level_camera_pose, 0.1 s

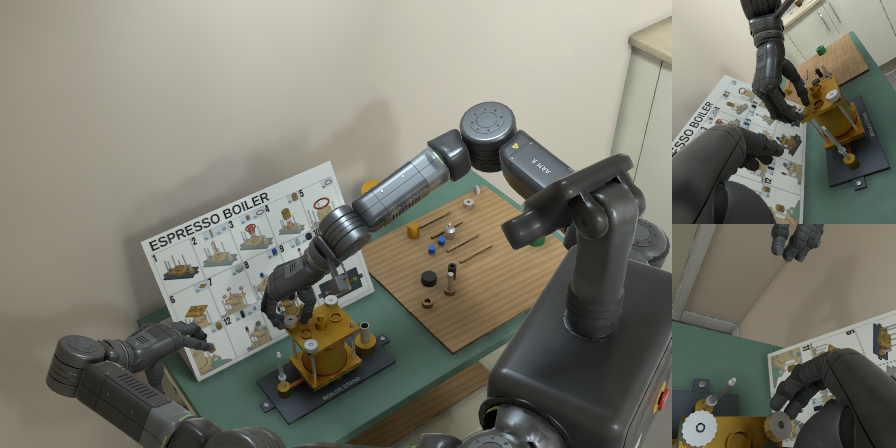R -146 1123 1009, -3 100 0, -100 -3 -7, 27, tips 15 25 125, 24 67 125, 6 67 126, -10 41 63, -22 39 57. L -319 1072 857, 19 96 21, -61 28 -74, 96, tips 15 12 123, 21 -106 124, 4 -106 125, -13 -107 122, -28 -104 102. Base. Camera 1281, -4 66 75, 100 6 0
R463781502497600500400497493027t500500500i500500500m500500500r500500500l500500500 L420768464519596521439528426096t500500500i500500500m500500500r500500500l500500500 B500500500

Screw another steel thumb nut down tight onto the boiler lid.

R463781503497600499406497466026t500501500r500500502l501500502
